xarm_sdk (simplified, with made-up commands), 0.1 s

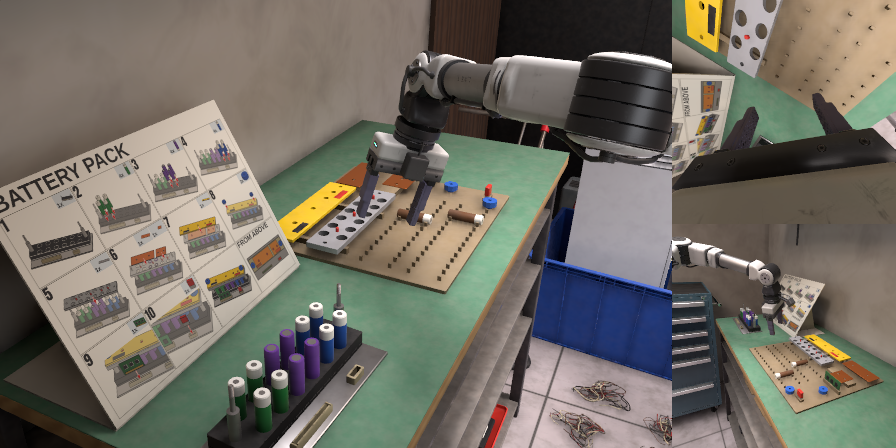R 768 23 104, 24 13 -96, -78 -56 -27, 76. Base. Camera 503 918 557, 33 -83 -45, -93 -37 0
arm.set_servo_cartesian([767.6, 22.8, 104.3, -164.1, -2.1, -55.3])
arm.set_gripper_position(590)
base.move(0.0, 0.0, 0.0)

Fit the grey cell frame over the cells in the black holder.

arm.set_servo_cartesian([785.6, -28.9, 112.7, -172.5, 1.3, -76.7])
